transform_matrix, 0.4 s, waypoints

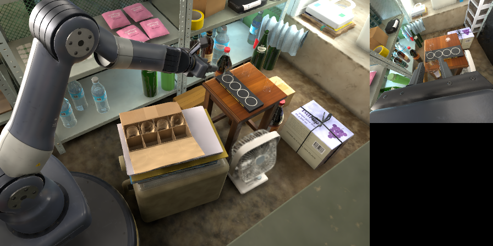R 735 44 629, 83 0 -55, 0 -100 0, 38. Base. Camera 149 -454 1298, 42 43 -80, 75 -65 5
matrix: 0.551 -0.005 0.835 0.735 -0.007 -1.000 -0.002 0.044 0.834 -0.005 -0.551 0.629; gripper: 0.038
base: 0.000 0.000 0.000

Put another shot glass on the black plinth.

matrix: 0.521 0.443 0.730 0.749 0.296 -0.895 0.332 0.088 0.801 0.043 -0.598 0.605; gripper: 0.033
